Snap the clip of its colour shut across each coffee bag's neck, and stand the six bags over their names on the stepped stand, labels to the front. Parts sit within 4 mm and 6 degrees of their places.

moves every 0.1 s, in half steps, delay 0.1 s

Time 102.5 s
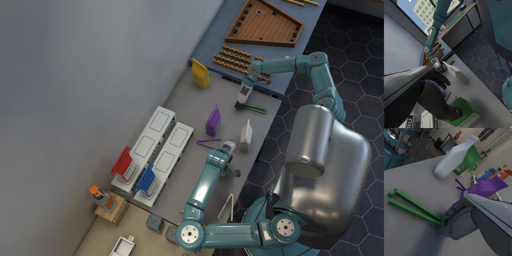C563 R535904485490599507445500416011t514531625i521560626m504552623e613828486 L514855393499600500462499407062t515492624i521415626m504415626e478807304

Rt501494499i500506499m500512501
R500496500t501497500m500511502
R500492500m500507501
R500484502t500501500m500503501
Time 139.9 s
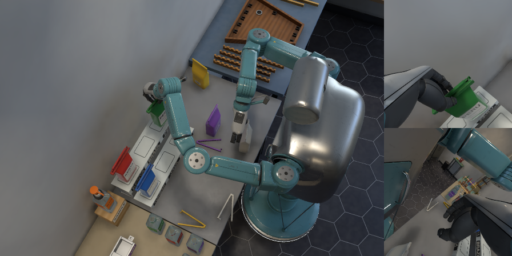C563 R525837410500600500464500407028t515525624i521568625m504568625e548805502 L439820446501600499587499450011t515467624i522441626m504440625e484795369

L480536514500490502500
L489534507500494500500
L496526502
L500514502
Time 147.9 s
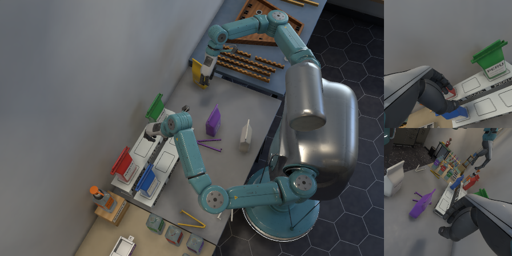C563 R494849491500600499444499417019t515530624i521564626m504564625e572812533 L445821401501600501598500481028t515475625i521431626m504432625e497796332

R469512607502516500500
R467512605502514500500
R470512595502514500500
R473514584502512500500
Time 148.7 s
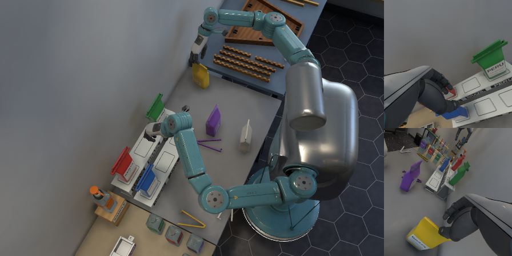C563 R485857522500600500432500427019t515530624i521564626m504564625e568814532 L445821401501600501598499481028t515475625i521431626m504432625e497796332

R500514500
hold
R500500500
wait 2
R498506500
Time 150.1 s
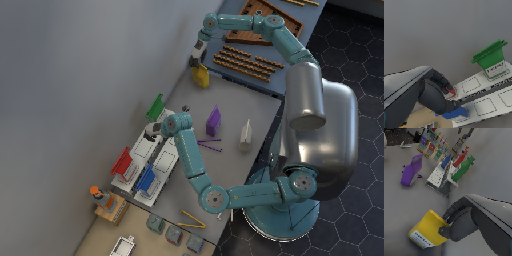C563 R484865523500600500431500427019t515530624i521564626m504564625e568817531 L446821401501600501598499481028t515475625i521431626m504432625e497796332

Rt500505500i500494500m500495500
hold
Ri500493500m500495500
Rt500504500i500493499m500494499
Rt500504500i500494500m500495500
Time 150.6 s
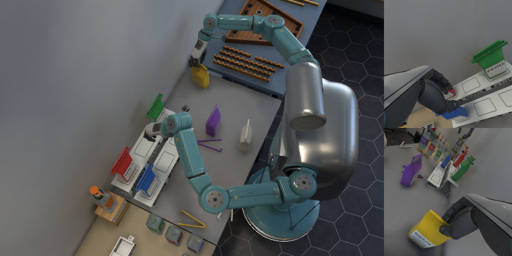C563 R484865523500600500431500427008t515535624i521557626m504558625e568817531 L445821401501600501598499481028t515475625i521431626m504432625e497796332

Rt500504500i500494500m500495500
Rt500499500i500499500m500495500
R500502500t501503499i500496498m500499499
Rt501508497i499495497
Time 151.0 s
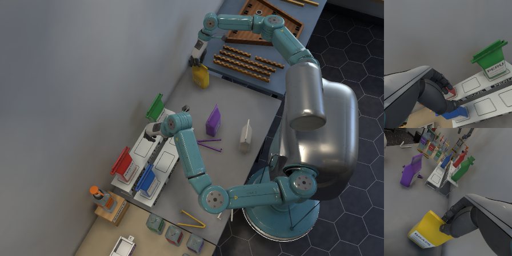C563 R484864523500600500431500427005t515534625i521554626m504554626e568817531 L445821401501600501598499481028t515475625i521431626m504432625e497796332

Rt501513496i499493497m500500498
R500498500t501511497m500499499
R500490500m500497499
R500480500
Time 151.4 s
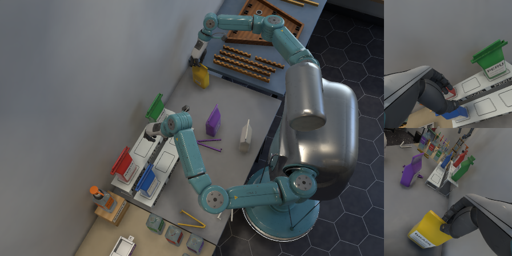C563 R484865523500600500432500427003t515537624i521554626m504555625e568817531 L445821401501600501598499481028t515475625i521431626m504432625e497796332

R498472496500502500500
R497472488500506500500e506482505
R496476478500510500500
R495484467500516500500
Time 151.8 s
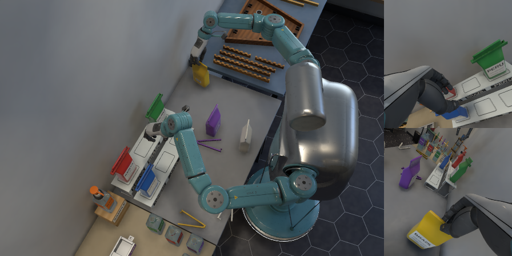C563 R484860521500600500430500429002t515537624i521554626m504555625e569814532 L445821401501600501598499481028t515475625i521431626m504432625e497796332

R493492455500520500500
R490496443500526500500
R487498432500530502500
R486498424500534502500
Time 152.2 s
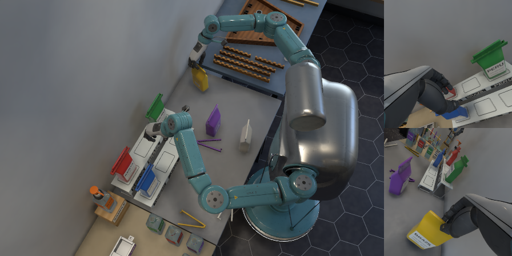C563 R482858511500600500419501441002t515537624i521554626m504555625e571814533 L445821401501600501598499481028t515475625i521431626m504432625e497796332

R486498418500538500500
R485498414500540500500
R485498414498540500500
R486498418498538500500
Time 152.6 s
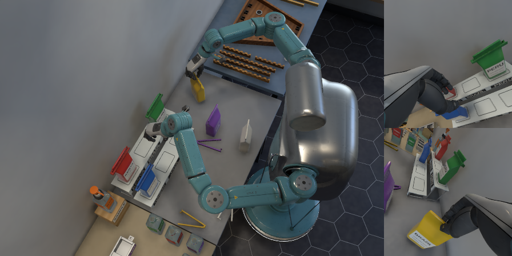C563 R479858494500600501407500464002t515537624i521554626m504555625e566814531 L445821401501600501598499481028t515475625i521431626m504432625e497796332

R487496426498534502500
R488498436500530502500e456500477
R489500447500526500500
R492502457500520500500
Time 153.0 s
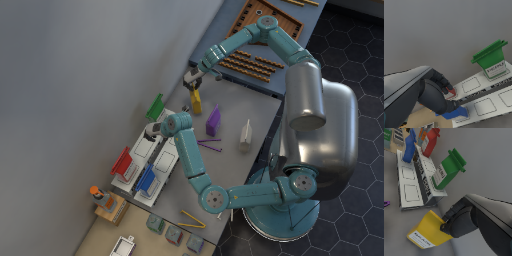C563 R477858480499600500401500487002t515537624i521554626m504555625e558815527 L445821401501600501598499481028t515475625i521431626m504432625e497796332

R495508469500514500500
R496512481500508500500
R499514492500504500500
R500510496
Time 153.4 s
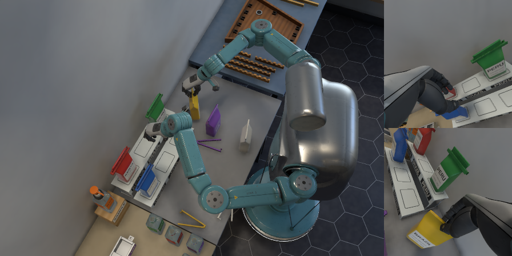C563 R475860474500600500400500496002t515537624i521554626m504555625e554817524 L445821401501600501598499481028t515475625i521431626m504432625e497796332

hold
R500500500
hold
hold
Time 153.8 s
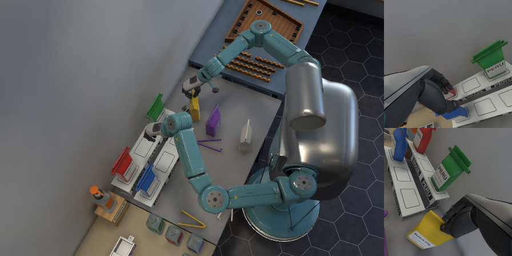C563 R475861474500600501400500496002t515537624i521554626m504555625e554817524 L445821401501600501598499481028t515475625i521431626m504432625e497796332

R500502500500502500500
R498506500
R498510500500504500500
R498514500500504500500
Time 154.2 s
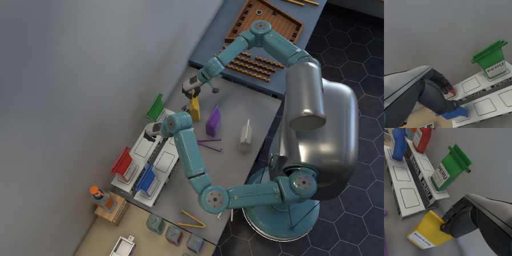C563 R475862474500600501400500497002t515537624i521554626m504555625e554818524 L445821401501600501598499481028t515475625i521431626m504432625e497796332

R498514500
R500512500500502500500
R500508500
R500506500
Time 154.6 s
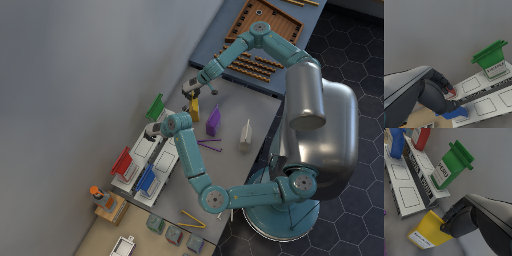C563 R475865474500600500400500500002t515537624i521554626m504555625e554819524 L445821401501600501598499481028t515475625i521431626m504432625e497796332

hold
hold
Rt501507498i500495498 L502506496500498500500t500499500i500502500
Rt500502499i500498499m500499499 L507512489500494500500t500495499i500504499m500501500
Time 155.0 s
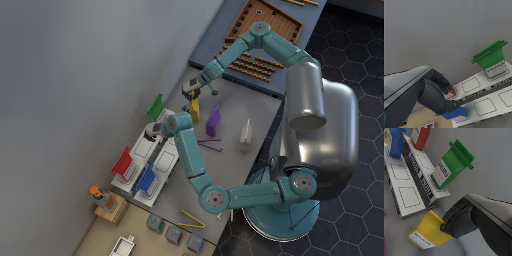C563 R475865474499600500400499500002t515537624i521554625m504555625e554819524 L446821401501600501598500481028t515474625i521432626m504432625e497796331

Rt500499500i500501500m500501500 L512522477500486500500t500498500i500502500m500502500
Rt500499500i500502500m500502500 L517530468500480500500
Rt500499500i500502500m500503500 L527542456500474500500m500501500
Rt500498500i500503500m500503500 L532552447500468500500
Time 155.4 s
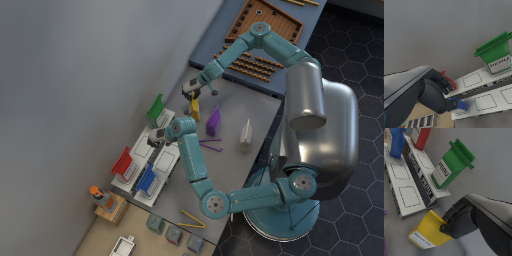C563 R475865474500600500400500500006t514535624i521555625m504556625e554819524 L449827395500600501600500494024t515472625i521434626m504434625e497799326

R500494500t500494500i500507500m500506500 L536558439500464500500
R500484500t501492500i500510500m500508500 L537562437500462500500
R500470500i500508500 L537562437500462498500
R500462500t501497500 L539562438500462498500
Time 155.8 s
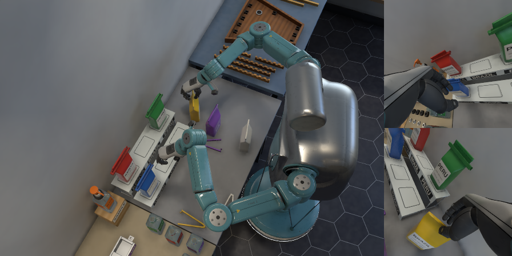C563 R475862474500600500400500500021t515528624i521564625m504564625e554818524 L457840382500600502598500520024t515473625i521434626m504434625e500806316

R500466500t500501500 L539560438500462500500e518524460
R500476500t500501500 L536560439500462500500e518520462
R500488500 L536560439500462500500e518510464
R500496500 L537562437500464500500e520508464
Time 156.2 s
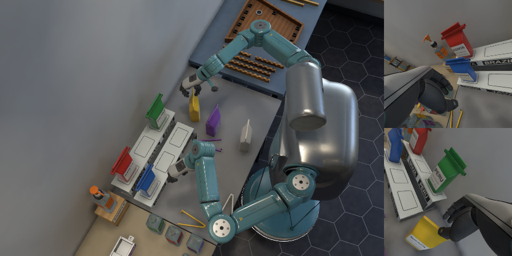C563 R475857474500600500400500500022t515528624i521565625m504565625e553816524 L465852369499600502589500546024t515473625i521434626m504434625e504810308

L539560438500464500500e519500468
L539562438500462498500e519508470
L539562438500462500500
L537562437500462500500
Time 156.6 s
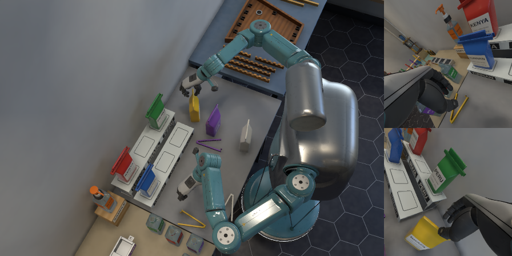C563 R475857474500600500400500500022t515528624i521565625m504565625e553816524 L473865356498600502573500568024t515473625i521434626m504434625e508813301

L537560437500462500500
L539560438500462500500
L538562440500462500500
L536562439500464500500
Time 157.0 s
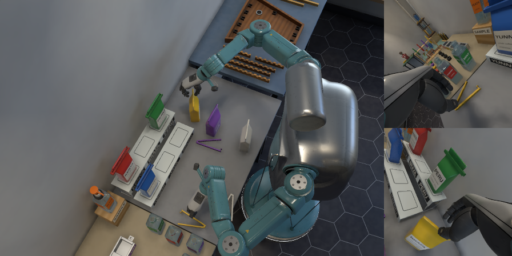C563 R475857474500600500400500500022t515528624i521565625m504565625e553816524 L481878343497600502552500585024t515473625i521434626m504434625e514819295

L534562443500466500500
L529560451500470500500e522516484
L522560466498480500500e513514493
L512558481498488500500
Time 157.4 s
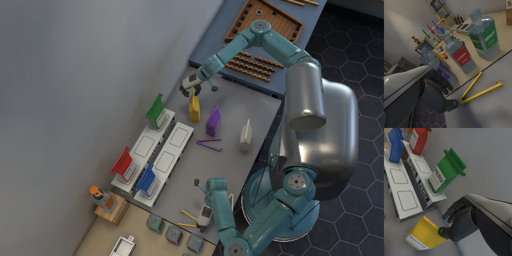C563 R475857474500600500400500500022t515528624i521565625m504565625e553816524 L487892333497600501533500594024t515473625i521434626m504434625e519823291

L505546492
L500528498
L500512500
hold
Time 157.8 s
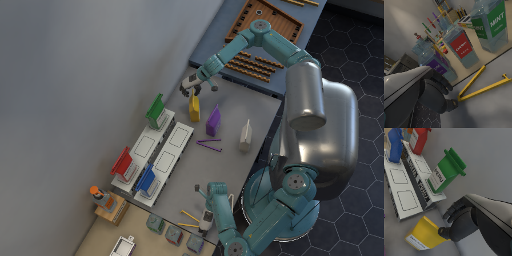C563 R475857474500600500400500500022t515528624i521565625m504565625e553816524 L487897332497600501531500595024t515473625i521434626m504434625e519826292

hold
hold
L500504500
L500510500
L500518500
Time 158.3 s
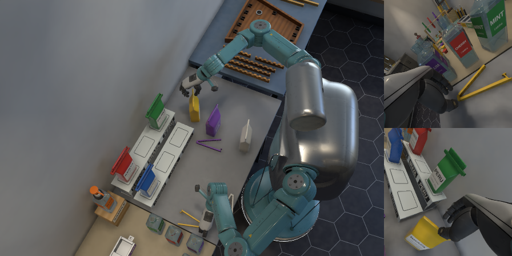C563 R475857474500600500400500500022t515528624i521565625m504565625e553816524 L487898332497600501532500595024t515473625i521434626m504434625e519826292

L500522502502500500500
L500524502
L502522500
L502516500
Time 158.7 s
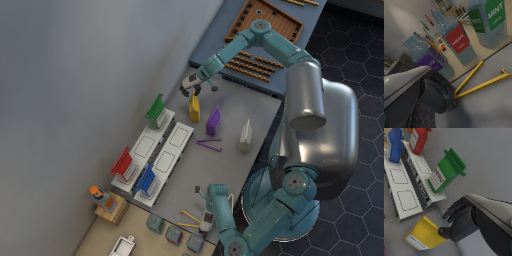C563 R475857474500600500400500500022t515528624i521565625m504565625e553816524 L487903332497600501532500595024t515473625i521434626m504434625e519828293

L500510500
hold
L500502500
hold
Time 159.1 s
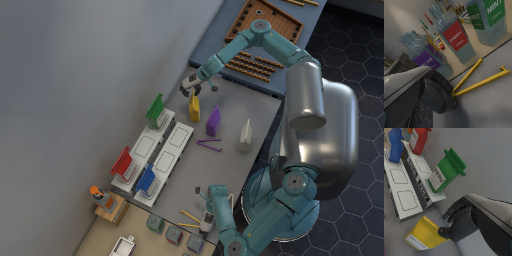C563 R475857474500600500400500500022t515528624i521565625m504565625e553816524 L487904332497600502532500595024t515473625i521434626m504434625e520829293

hold
R500492500 Lt500494500i500506500m500505500
R500484500
R500470500 Li500507500m500505500
R500460500 Lt500495500i500507500m500505500
R500464500 Lt500499500i500502500m500505500
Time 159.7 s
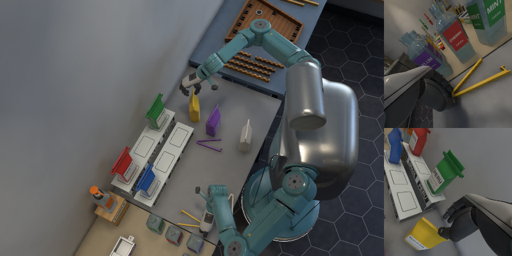C563 R475851474500600501400500500022t515528624i521565625m504565625e553813524 L487904332497600502532500595013t515468625i522440626m504439625e519829293

R500476498 Lm500505500
R500490500 Lt500500499m500505500
Lm500505500
Lm500505500
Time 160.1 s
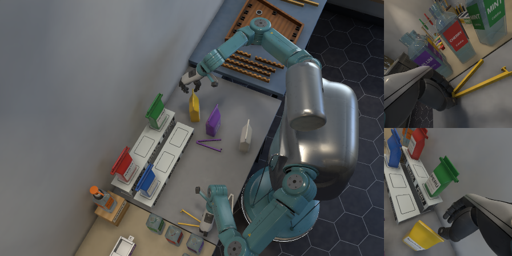C563 R475848474500600501400500500022t515528624i521565625m504565625e552812524 L487904332497600502532500595011t515468625i522440626m504445625e520829293

Lt500494499i499505498m500500499
L500496500t501488497i499509497m500501498
L502490502t502483495i499512496m500502498
L504482504t502483495i499512496
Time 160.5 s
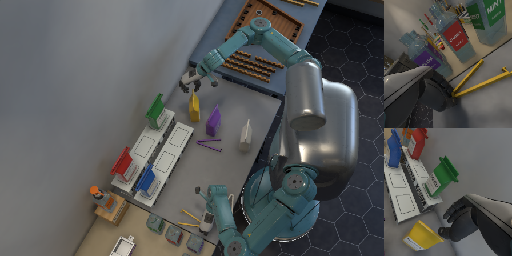C563 R475848474500600501400500500022t515528624i521565625m504565625e552812524 L488904332497600502532500595007t514466624i521441626m504447624e520828293

L506474505i499513495
L507462507t503486496i499514495
L507454507
L505448507e495476493
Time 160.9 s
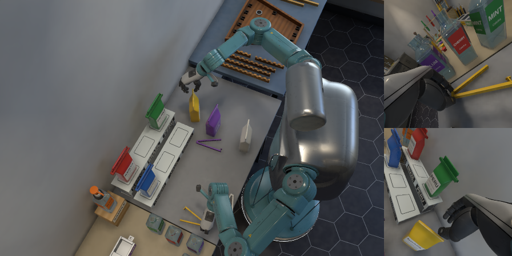C563 R475848474500600500400500500022t515528624i521565625m504565625e552812524 L489898334497600502532500595004t513464624i521440626m504450623e520826292

Re498490500 L504446504
L504452502
R500498500 L502462500
R500500500 L500476500
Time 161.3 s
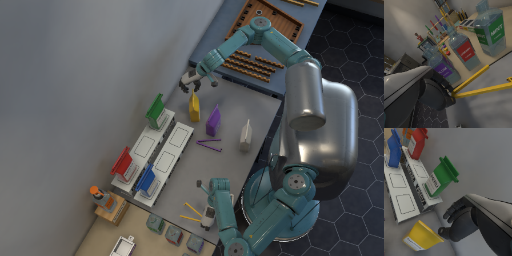C563 R475848474500600500400500500022t515528624i521565625m504565625e552811524 L490887334497600502532500595004t513464624i522440626m504450623e519822291

L498484500t505487496i499515495
hold
L500498500
hold
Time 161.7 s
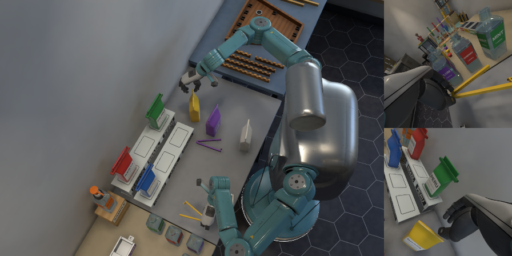C563 R475848474500600500400500500022t515528624i521565625m504565625e552811524 L490884334497600502532500595004t514464624i522440626m504450623e519821291

hold
L500500500 B500500495
B500500482
B499499464
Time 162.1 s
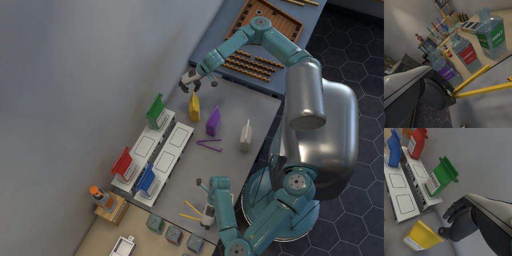C563 R476848475500600501400500501022t515528624i521566625m504565625e555811525 L489884335497600502533500595004t514464624i523440626m504450623e517821292

B499499449
Lt505486495 B499499441
B499499441
B499499447
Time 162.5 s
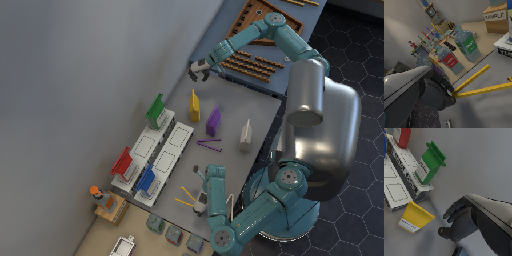C563 R489848493500600501401500516022t515528624i521566625m504565625e577811531 L481884353497600502547500588004t514464624i523440626m504450623e501821308

B499500460
B499500477
hold
hold
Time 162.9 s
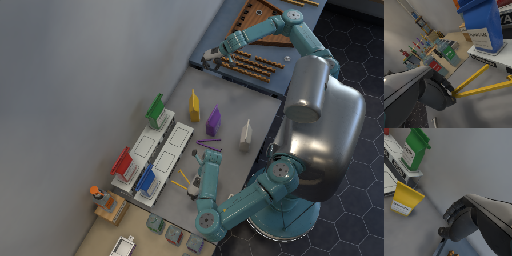C563 R500848504500600500404500526022t515528624i521566625m504565625e588811532 L477884366497600502556500583004t514464624i523440626m504450623e494821316

Lt506487496i498515494
hold
hold
Rt500497500i500503500m500503501 L500496504500502500500
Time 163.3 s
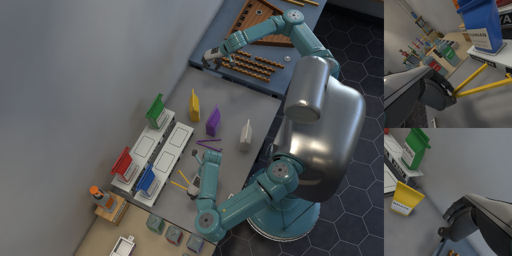C563 R500848504500600501403500526022t515528624i521566625m504565625e588811532 L477884365497600502555500583005t516465624i522440626m504450623e494821316

Rt500491500i500508500m500509501 L499490510500504500500
Rt500486500i500514500m500514500 L500480520500506500500
Rt500483500i500517500m500517500 L501470530502508502500
Rt500482500i500518500m500518500 L500460542502514502500
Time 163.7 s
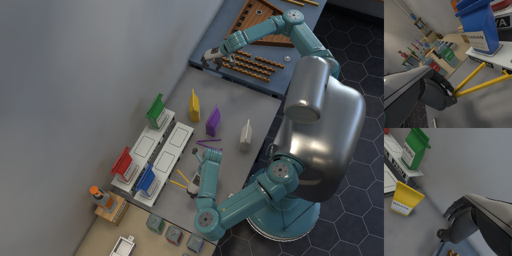C563 R500848504500600501403500526042t515519624i521575626m504575625e588811532 L477882368497600502558500581005t517465624i522440626m504450623e493820318

Rt500482500i500517500m500517500 L499452552502518500500e476472538
L497442566502520500500e469454549
L498434576504524502500e470450557
L500432582504526502500e473446564
